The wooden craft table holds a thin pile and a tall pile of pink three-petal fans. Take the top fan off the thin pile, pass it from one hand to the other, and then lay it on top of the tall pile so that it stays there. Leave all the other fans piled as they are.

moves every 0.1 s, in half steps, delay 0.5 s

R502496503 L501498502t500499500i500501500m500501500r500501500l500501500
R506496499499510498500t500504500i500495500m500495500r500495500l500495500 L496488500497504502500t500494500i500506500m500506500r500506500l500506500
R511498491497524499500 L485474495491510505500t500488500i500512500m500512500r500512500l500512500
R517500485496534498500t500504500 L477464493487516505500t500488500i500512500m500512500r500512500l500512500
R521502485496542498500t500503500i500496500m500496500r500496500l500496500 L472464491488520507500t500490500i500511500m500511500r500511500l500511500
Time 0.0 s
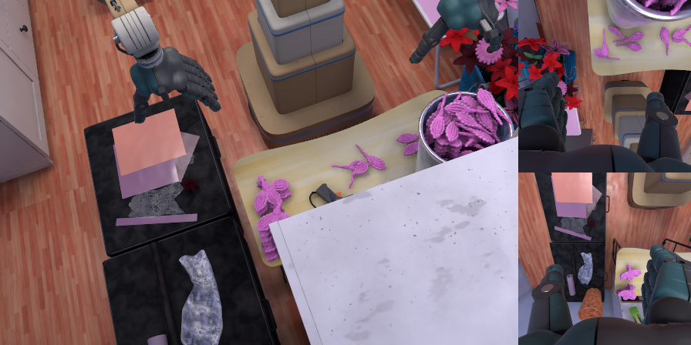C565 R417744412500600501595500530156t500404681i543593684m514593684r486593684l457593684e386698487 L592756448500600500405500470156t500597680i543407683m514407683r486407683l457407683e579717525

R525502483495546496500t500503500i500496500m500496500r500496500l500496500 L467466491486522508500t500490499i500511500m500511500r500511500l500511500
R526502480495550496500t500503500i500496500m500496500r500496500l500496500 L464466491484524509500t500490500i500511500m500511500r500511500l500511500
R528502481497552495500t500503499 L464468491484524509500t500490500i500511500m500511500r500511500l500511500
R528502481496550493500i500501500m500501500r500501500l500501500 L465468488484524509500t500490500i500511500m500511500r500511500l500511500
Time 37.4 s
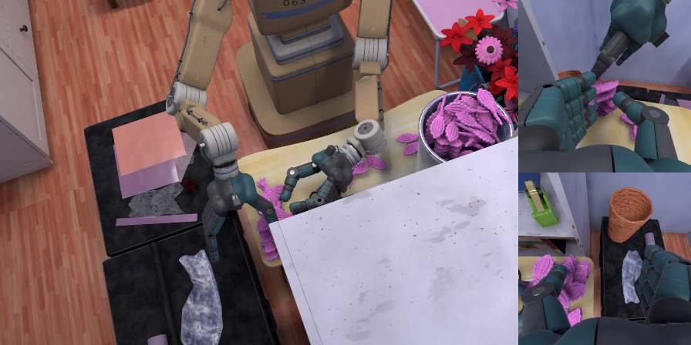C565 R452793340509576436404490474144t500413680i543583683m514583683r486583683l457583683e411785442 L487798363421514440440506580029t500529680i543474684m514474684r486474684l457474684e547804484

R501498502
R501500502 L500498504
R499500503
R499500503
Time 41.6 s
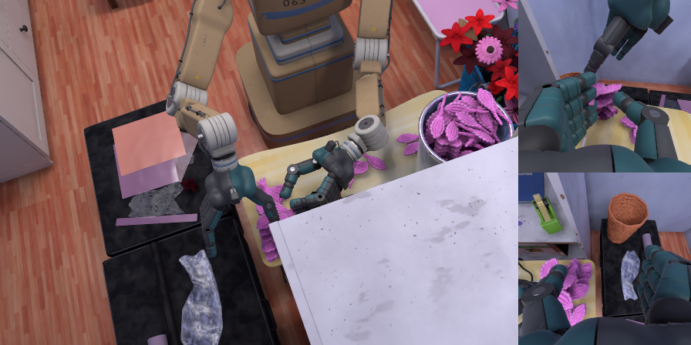C565 R453781340507578438403492478144t500413680i543583683m514583683r486583683l457583683e416778437 L487793362422514440440509580029t500529680i543474683m514474683r486474683l457474683e548803483

R552492498511520496500 L505492497492498493500
R550500499511518496500 L503492498490498494500
R545510502511518496500 L505496497490498494500
R539516503511518496500 L502496496492500493500
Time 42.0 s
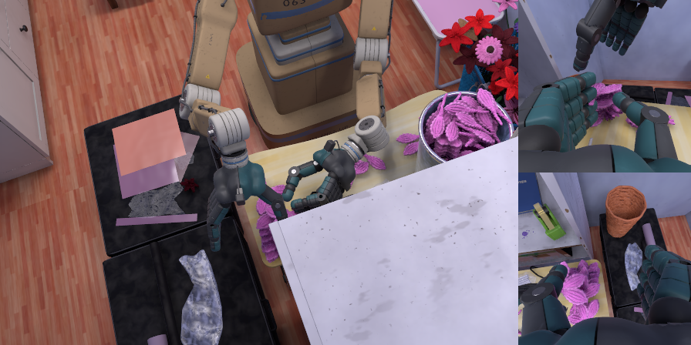C565 R461775340502584445400497491144t500413680i543583683m514583683r486583683l457583683e430772430 L488793361423513437440517578029t500529680i543474683m514474683r486474683l457474683e548802483

R528524504511518496500 L503494498493500495500
R518526508510516497500 L503494501
R510526508505512497500 L501496502499498498500
R505518509503508498500
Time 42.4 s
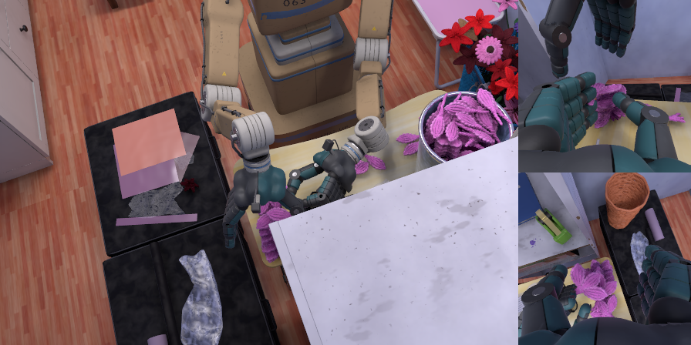C565 R471775339498588453400501506144t500413680i543583683m514583683r486583683l457583683e445768427 L489792359425513435440525576030t500529680i543474683m514474683r486474683l457474683e547802483

R501508506
R502500503
R501496502500500500500
Lm500499501r500499501
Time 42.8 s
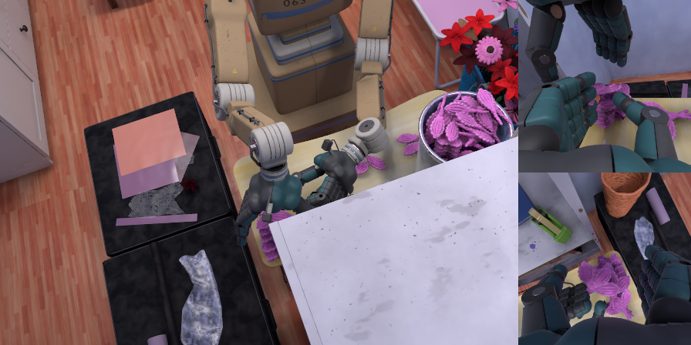C565 R477782340495592462402502519144t500413680i543583683m514583683r486583683l457583683e450767427 L490792358425512435440530574030t500529680i543474683m514474683r486474683l457474683e548802482

hold
R500498504
R499504505
R497512506
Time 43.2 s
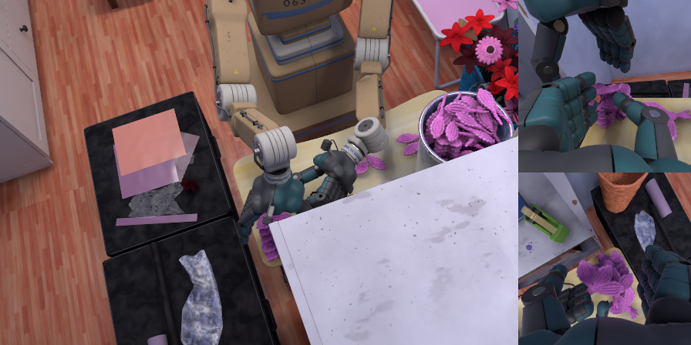C565 R477784341494593463402503522144t500413680i543583683m514583683r486583683l457583683e451768427 L490792358426513434440531574030t500529680i543474683m514474683r486474683l457474683e548802482

R499516505
R500516504 Lm500501500r500501500
R496510505
R491504508501502497500 L500496504501500502500
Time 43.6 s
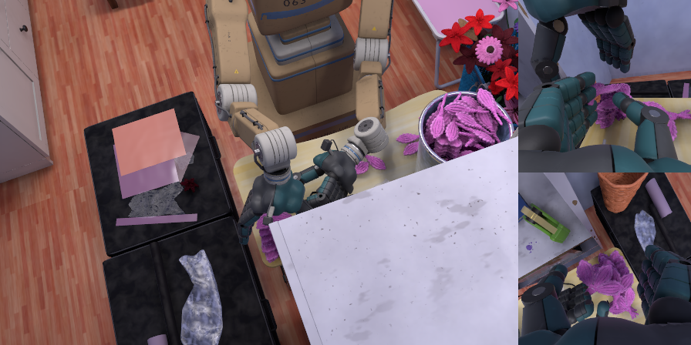C565 R477784341494593463402503522144t500413680i543583683m514583683r486583683l457583683e450768428 L490792358426513434440531574030t500529680i543473684m514473684r486473684l457473684e547802482

R491506508502504496500 L500498504502500503500
R491510505504506495500 L500502504505500504500
R493514504507506496500 L502502503506500506500
R491512505507506496500 L502502503506500506500
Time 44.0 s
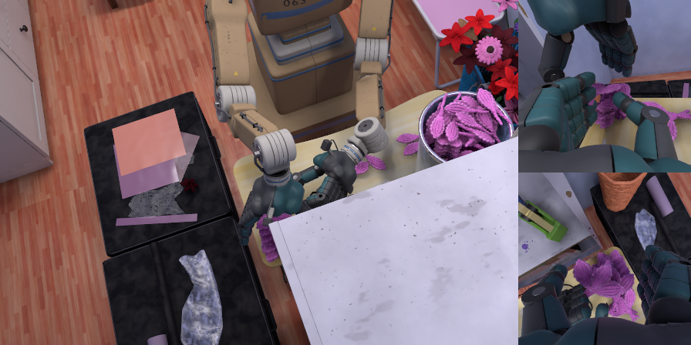C565 R476788341494593463402503522144t500413680i543583683m514583683r486583683l457583683e449771429 L490792358426513434440531574030t500529680i543473684m514473684r486473684l457473684e547802482

R492510507504504495500 L500500504506498506500
R491510508504504495500 L500500504506498506500
R492508507504506495500 L500500504505500504500
R494506506504504495500 L502500503505500504500
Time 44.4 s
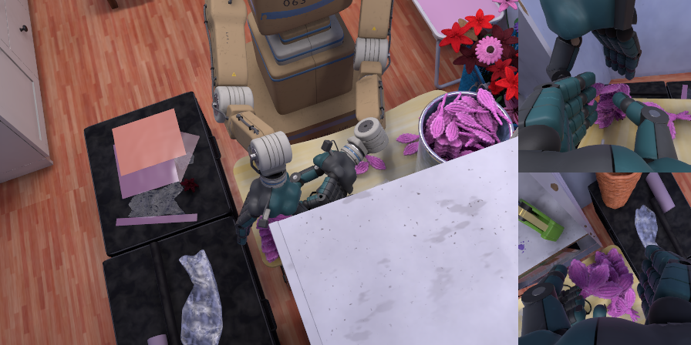C565 R474791342496594465403505525144t500413680i543583683m514583683r486583683l457583683e447772429 L490793358425513435439527575030t500529680i543473684m514473684r486473684l457473684e548802482

R496504505503504498500
R497502502503504498500 L500498504501498502500
R499498503
Lm500501499r500501499
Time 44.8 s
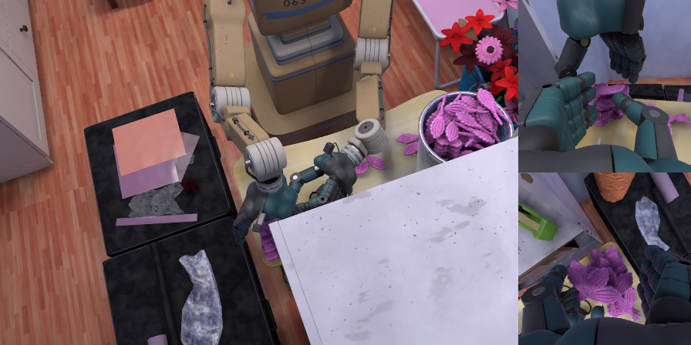C565 R472794343498595469405507529144t500413680i543583683m514583683r486583683l457583683e445772429 L490794358425512435437521575030t500529680i543474684m514474684r486474684l457474684e548802483

hold
hold
R497498502502502499500 L500496504501500502500
R494502501503502498500 L500496504504500502500
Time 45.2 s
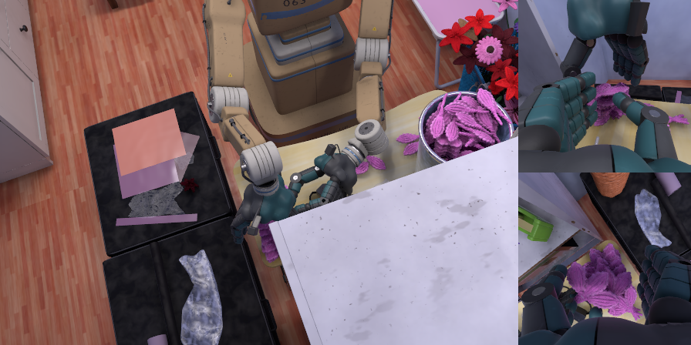C565 R472796343499596472406509532144t500413680i543583683m514583683r486583683l457583683e444772429 L490795358426512434437518575030t500529680i543474684m514474684r486474684l457474684e548803483

R492502502502504496500 L500498504505500504500
R490502503502504496500 L502496503505500504500
R489500502502502499500 L502498503505498504500
R490500499499498503500 L500496504502498503500
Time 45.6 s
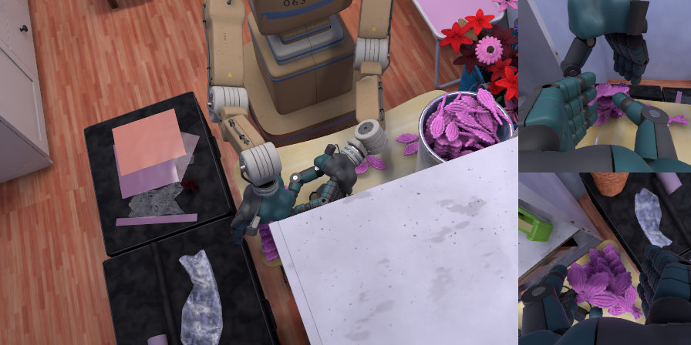C565 R471796343500596473406509532144t500413680i543583683m514583683r486583683l457583683e444772429 L490795358426512434436518575029t500529680i543474683m514474683r486474683l457474683e547803483

R492500498 L500498504502500503500m500499500r500499500
R491500501499496503500 L502498503505500504500
R491498501499496503500 L502498503505498504500
R490500499498498504500 L500496504505498504500
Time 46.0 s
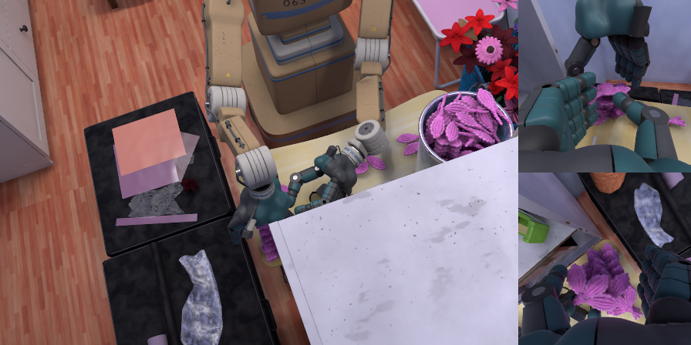C565 R469798343501597475407510534144t500413680i543583683m514583683r486583683l457583683e443771428 L490795358425513435436513576029t500529680i543474683m514474683r486474683l457474683e548802483

R490500499498498504500
R491500501499496503500 L500498504502500503500
hold
hold
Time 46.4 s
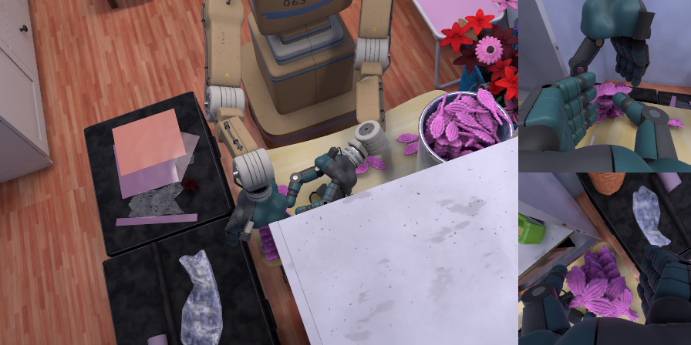C565 R467798342500597474406508532144t500413680i543583683m514583683r486583683l457583683e442771429 L490796358425512435435509576030t500529680i543474683m514474683r486474683l457474683e548803483

hold
R498496504498500501500 Lm500499501r500499501
R493496504499498503500t500501500 L499494503499500498500
R492496502499498503500 L499494503498500497500
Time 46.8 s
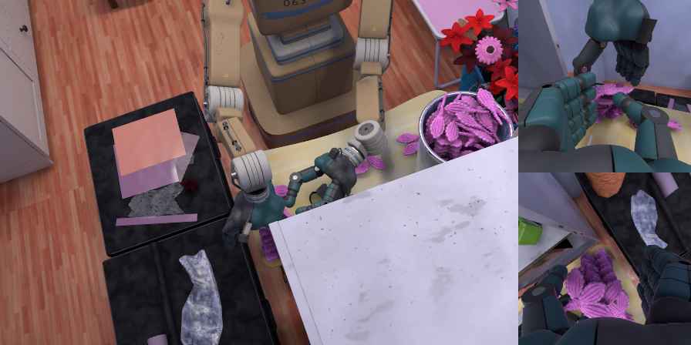C565 R465799341498596473405507530144t500413680i543583683m514583683r486583683l457583683e441772429 L490796358425512435435506576030t500529680i543474683m514474683r486474683l457474683e548803483

R492496502499498503500 L502494503496500498500
R493496504 L502494503496500498500
R493496504498498501500
R494494501498498501500 L500494504497500499500
R492494502499498503500 L500496504496500498500
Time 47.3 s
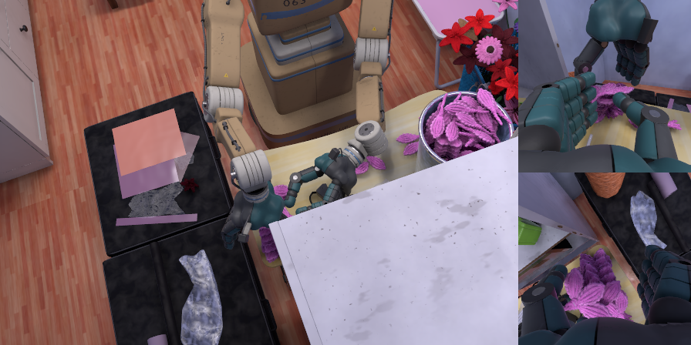C565 R464799341497596473404506529144t500413680i543583683m514583683r486583683l457583683e441772429 L490796358425512435435506576030t500529680i543474684m514473684r486473684l457474684e548803483

R492494502499498503500
R493494504499498503500
R495494503499496503500
R495496503
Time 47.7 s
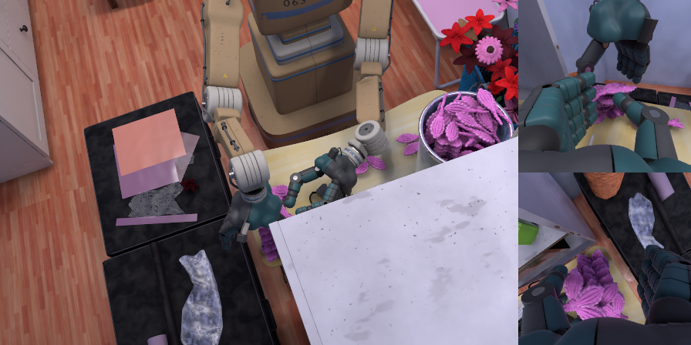C565 R463799341497596472404505528144t500414680i543583683m514583683r486583683l457583683e440773429 L490796358425512435435509576030t500529680i543473684m514473684r486473684l457473684e548803483

hold
R499496503498500501500 Lm500501500r500501500
hold
hold
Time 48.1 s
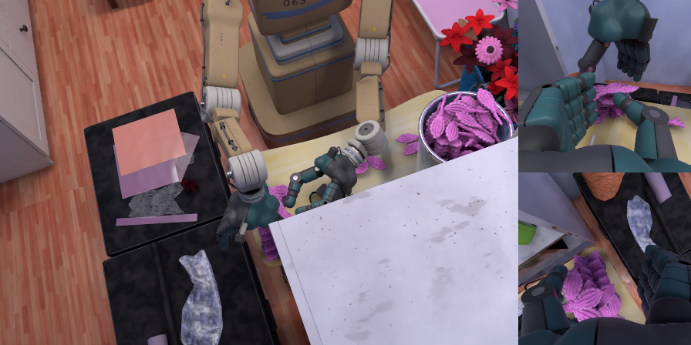C565 R461799341495596472403503526143t500414680i543583683m514583683r486583683l457583683e439772429 L490796358425512434435511576030t500529680i543473684m514473684r486473684l457473684e548803483

R504496502
R506494503
R508494502
R507494500
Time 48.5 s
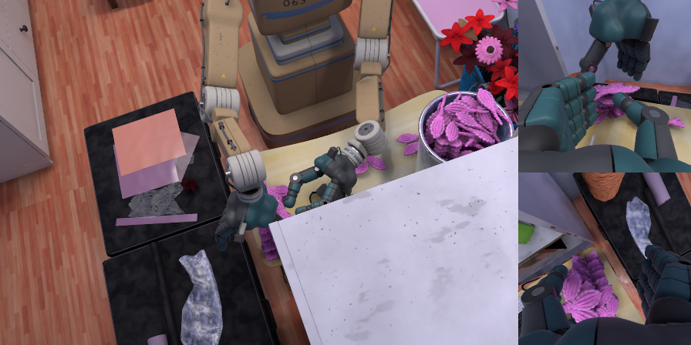C565 R460799341495596471403502525143t500414680i543583683m514583683r486583683l457583683e439773429 L490796358425512434435510576030t500529680i543474684m514474684r486474684l457474684e548803483

R507494500
hold
Lm500500499r500500499
hold
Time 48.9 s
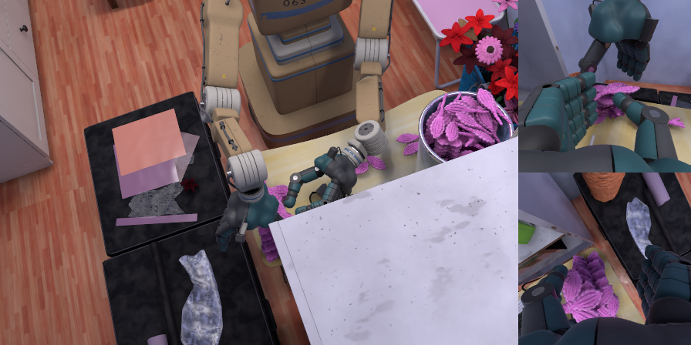C565 R461799341495596471403502525143t500414680i543583683m514583683r486583683l457583683e439773429 L490796358426512434435510575030t500529680i543474684m514474684r486474684l457474684e548803483

hold
R501496502 L500492504
L500488504
L500488504
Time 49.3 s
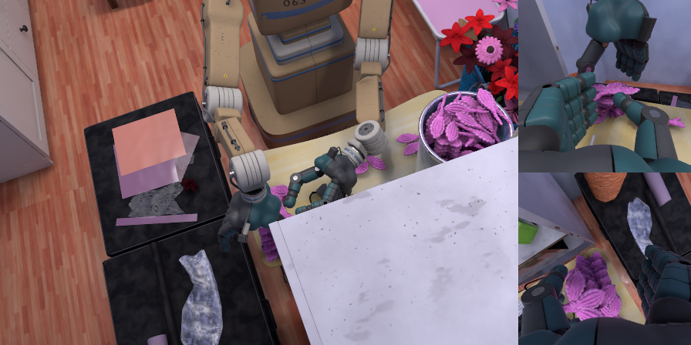C565 R462799340495596471403502525143t500414680i543583683m514583683r486583683l457583683e440772429 L490796358426512434435511575030t500529680i543474684m514474684r486474684l457474684e548803483

L499488503
hold
hold
hold
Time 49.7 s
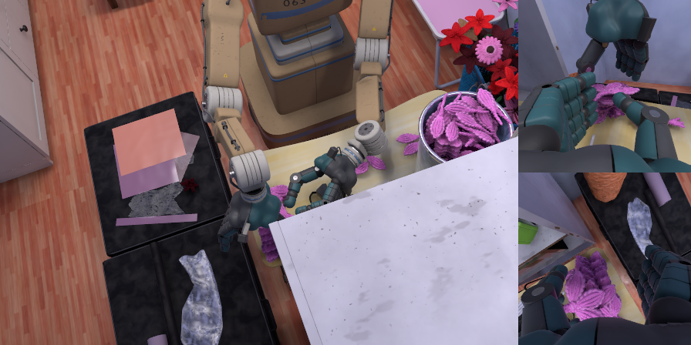C565 R462799340495596471403502525143t500414680i543583683m514583683r486583683l457583683e440772429 L490796358426512434435510575030t500529680i543474683m514474683r486474683l457474683e548803483

Lm500500501r500500501
hold
R500496507
R499498510
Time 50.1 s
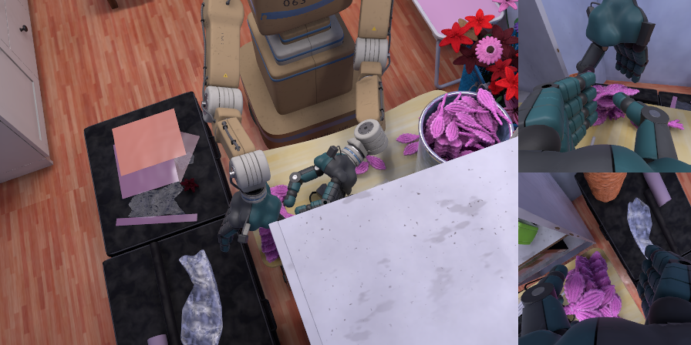C565 R462799340495596471403502525143t500414680i543583683m514583683r486583683l457583683e440772429 L490795358426512434435510575030t500529680i543474683m514474683r486474683l457474683e548802483

R498498508 L500494504
R500498507
R500496507
Rt500499500
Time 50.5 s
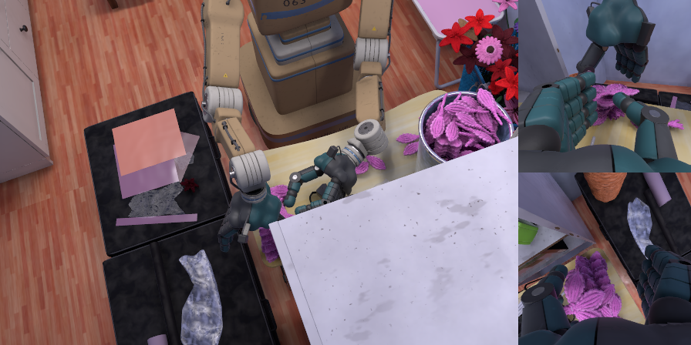C565 R462799340495596471403502525143t500414680i543583683m514583683r486583683l457583683e440772429 L490795358426512434435510575030t500529680i543474684m514474684r486474684l457474684e548802483

Lm500500499r500500499
hold
hold
Lt500507500i500494500m500493500r500493500l500494500
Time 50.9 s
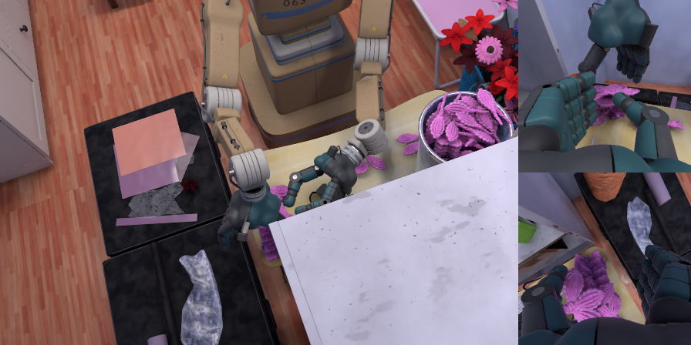C565 R462799341495596471403502525143t500414680i543583683m514583683r486583683l457583683e439774430 L490794358425512434435510576030t500529680i543474684m514474684r486474684l457474684e548802483

Rt500501501 Lt500514500i500488500m500488500r500488500l500488500
Lt500519500i500487500m500486500r500486500l500487500
Lm500484499r500484499
Rt500501500 Lt500507500m500494500r500494500
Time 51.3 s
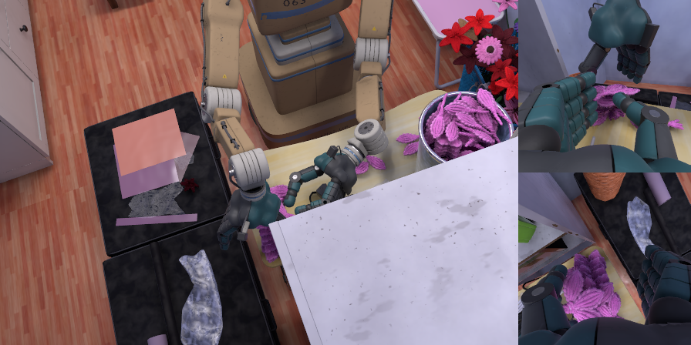C565 R462799342495596471403502525145t500413680i543583683m514583683r486583683l457583683e439774430 L490794358425512434435510576030t500529680i543474683m514474683r486474683l457474683e548802483

Lt500501500m500498500r500498500
Lt500498500m500501500r500501500
hold
hold
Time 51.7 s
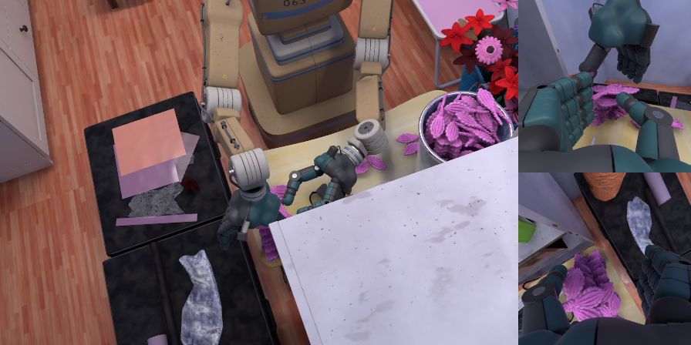C565 R462799342495596471403502525144t500413681i543583683m514583683r486583683l457583683e439774429 L490794358426512434435511575053t500541680i543462683m514462683r486462683l457462683e548802483

hold
hold
hold
hold
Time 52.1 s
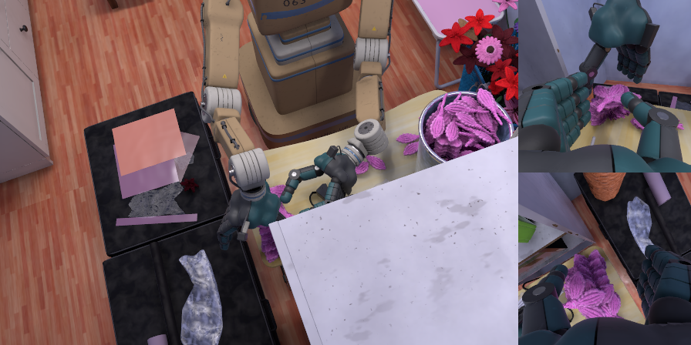C565 R462799342495596471403502525143t500414681i543583683m514583683r486583683l457583683e439774430 L490794358426512434435511575059t500544680i543460683m514460683r486460683l457460683e548802483

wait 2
R504482500497498499500 L502488508503500498500
R508466498494496501500 L506480510504500495500
R504446500488494503500 L511472515507500492500
R497438502483492503500 L513468518511502487500
R479434503478488501500 L511464519516502484500
R467434503476486502500 L511462519518502480500
R456436505474486503500 L512466521520504479500
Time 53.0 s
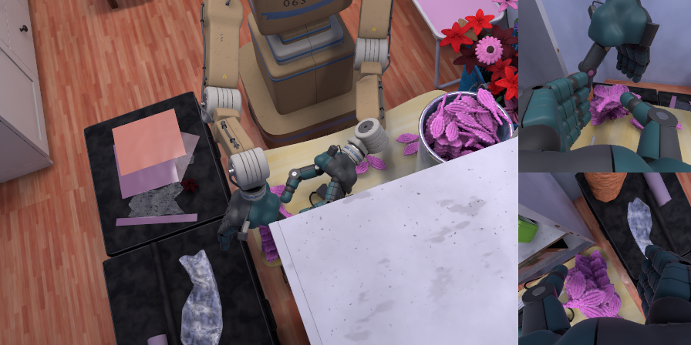C565 R462796341495595469403503523143t500414681i543583683m514583683r486583683l457583683e440773429 L490793359426515435435510576059t500544680i543460683m514460683r486460683l457460683e548802483

R454440508474486503500 L517468520520504479500
R447446517476486502500 L521474525519500482500
R441452525476486502500 L525478532514498485500
R434460529476488502500 L531484537509498488500
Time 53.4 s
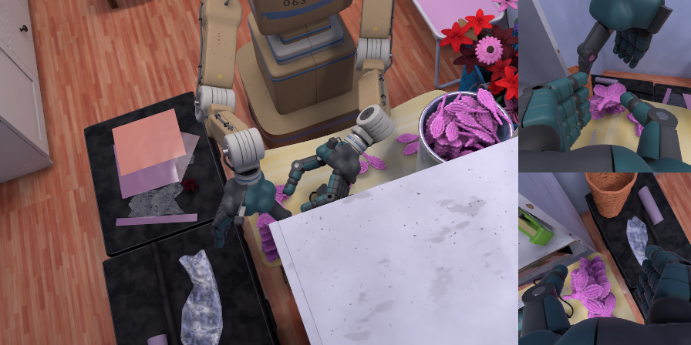C565 R459783341496589455401503515143t500414681i543583683m514583683r486583683l457583683e432773430 L493787362428530438437509577059t500544680i543460683m514460683r486460683l457460683e549799480

R431470533480490502500 L534488538506498490500
R431478533485490502500 L536494537503496494500
R433482532487492501500 L533498536499496498500
R443488529488494500500 L527500531497496499500
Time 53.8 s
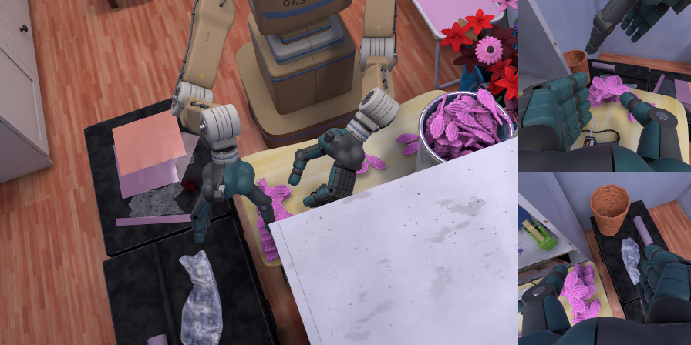C565 R447771343500578438400502504143t500414681i543583683m514583683r486583683l457583683e413773436 L497782367433548443438507578059t500544680i543460683m514460683r486460683l457460683e551793475

R456492523493496500500 L523498524
R476494514497498499500 L513498514
R492496507 L505500504500500500500
hold
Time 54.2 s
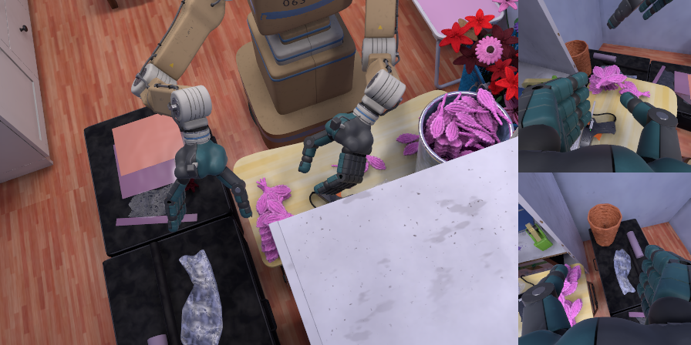C565 R433767349503570428400500496143t500414681i543583683m514583683r486583683l457583683e386765450 L505781375437552442436508576059t500544680i543460683m514460683r486460683l457460683e553797478

hold
L500494504
L500494504
hold
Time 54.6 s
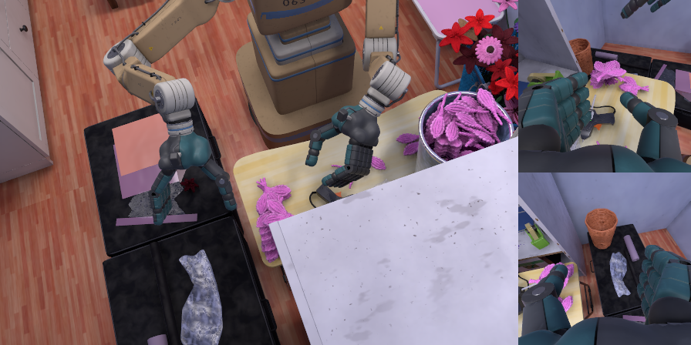C565 R427766352505567426400500494143t500414681i543583683m514583683r486583683l457583683e376756459 L508781378438552441435509575059t500544680i543460683m514460683r486460683l457460683e554800480

R498496504
hold
hold
hold
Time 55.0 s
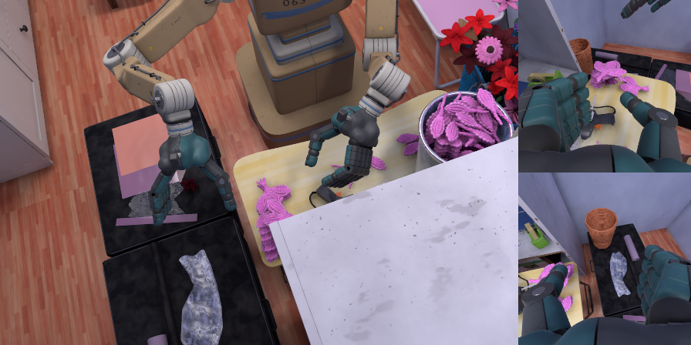C565 R427766352505567426400501494143t500414681i543583683m514583683r486583683l457583683e376756459 L507781378438552441435509575059t500544680i543460683m514460683r486460683l457460683e554800480

hold
hold
hold
hold
hold
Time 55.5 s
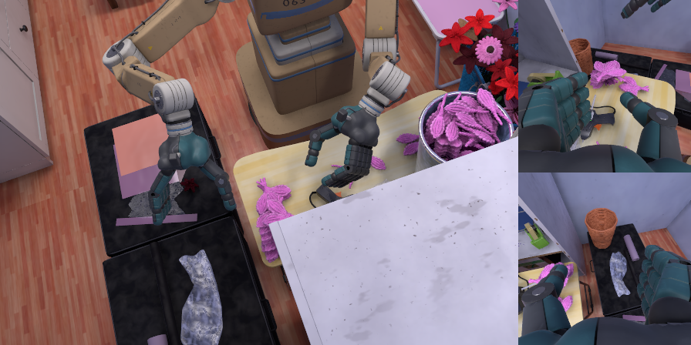C565 R426766352505567426400501494143t500414681i543583683m514583683r486583683l457583683e376756459 L507781378438552441435509575059t500544680i543460683m514460683r486460683l457460683e554800480

hold
hold
hold
hold
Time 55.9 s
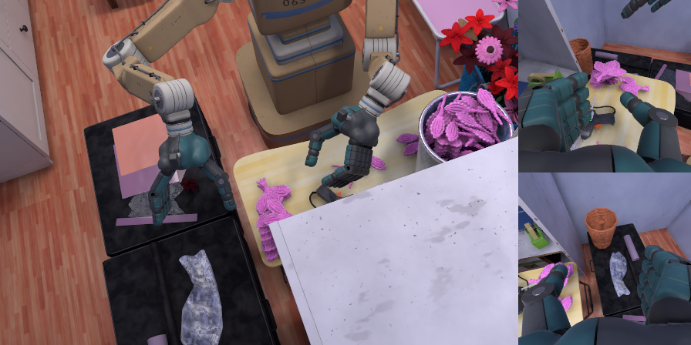C565 R426766352505567426400500494143t500414681i543583683m514583683r486583683l457583683e376756459 L507781378438552441435509575059t500544680i543460683m514460683r486460683l457460683e554800480

hold
hold
hold
hold
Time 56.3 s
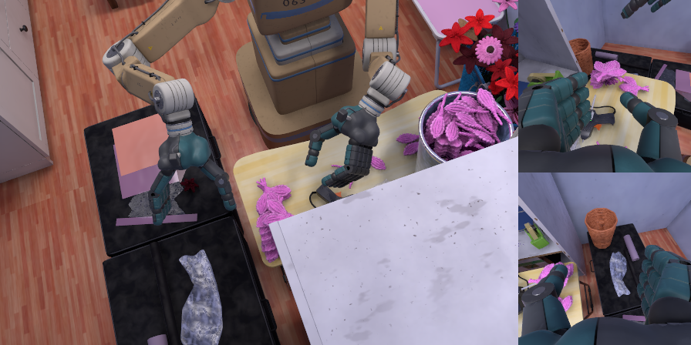C565 R426766352505567426400500494143t500414681i543583683m514583683r486583683l457583683e376756459 L507781378438552441435509575059t500544680i543460683m514460683r486460683l457460683e554800480

done
